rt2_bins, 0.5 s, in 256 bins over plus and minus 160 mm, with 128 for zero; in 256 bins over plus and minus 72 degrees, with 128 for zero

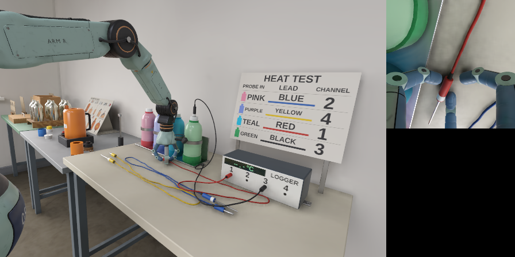R 573 222 1, 1 0 -100, -100 1 -1, 32, tips 0 -24 132, 21 12 132, -21 13 133. Base. Camera 97 -516 345, 63 75 -20, 77 -64 6

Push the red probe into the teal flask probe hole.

0 128 128 128 128 128 128 215 128 133 128 125 126 128 132 126 128 128 128 128
